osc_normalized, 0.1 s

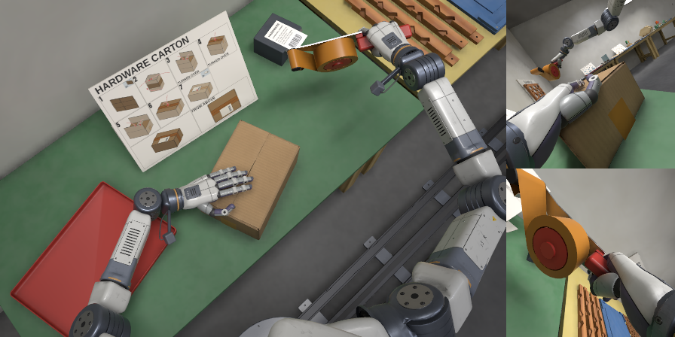R 693 -551 1048, 49 -18 -85, 87 17 47, 0, tips 25 74 94, 21 80 127, 6 36 68, -9 31 65, -15 30 94. L 519 -49 852, -15 -58 -80, 3 80 -59, 36, tips 63 -88 67, 25 -135 106, 4 -144 111, -17 -138 104, -39 -120 90. Base. Camera 140 46 2030, 34 -16 -93, -43 -90 0

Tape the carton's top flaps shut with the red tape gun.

[0.079, 0.130, 0.062, -0.193, -0.075, 0.065, 1.00, 0.000, 0.000, 0.000, 0.000, 0.000, 0.000, 0.000, 0.000, 0.000, 0.000, 0.000, 0.000, 0.000, 0.000, 0.000, 0.000, 0.000, 0.000, 0.000, 0.000, 0.000, 0.31, 0.002, -0.007, -0.019, 0.003, -0.016, -0.017, -0.003, -0.019, -0.016, 0.002, -0.011, -0.006, 0.000, 0.000, 0.000, 0.000, 0.000, 0.000]
